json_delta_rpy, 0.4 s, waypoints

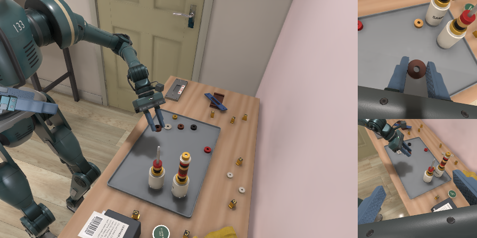R 378 -88 428, 31 77 -56, 94 -18 28, 110. L 467 256 143, 62 -26 -74, -38 -92 0, 29. Base. Camera 804 -300 758, -31 69 -66, 86 49 10

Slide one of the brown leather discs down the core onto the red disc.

{"right": {"position": {"x": 0.0, "y": -0.1, "z": 0.1}}, "left": {"position": {"x": 70.0, "y": -117.5, "z": 95.8}, "rotation": {"roll": 0.3, "pitch": 0.4, "yaw": -14.7}, "grip": 0.21}}
